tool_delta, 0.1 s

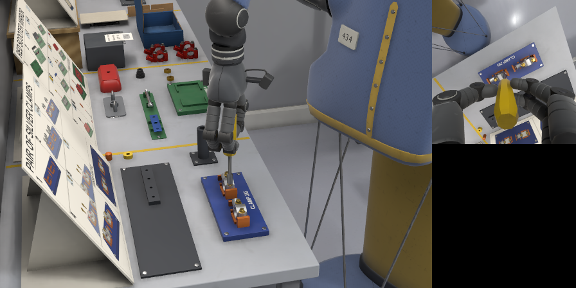R 16 677 1209, 1 100 0, -34 0 -94, 18, tips 0 -21 158, 15 20 160, -15 20 160. Base. Camera 813, -1 49 87, 100 2 0

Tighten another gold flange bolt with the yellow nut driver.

R500500501500500498485t500503499i500498499m500498499 B500500500
